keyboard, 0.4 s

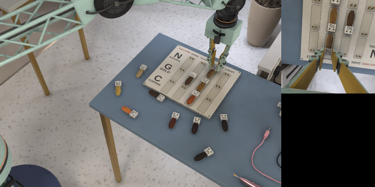R 300 1033 974, 0 100 0, -81 1 58, 25. Camera 1082, -3 78 62, 100 3 0

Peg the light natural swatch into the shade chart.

> f9 x25
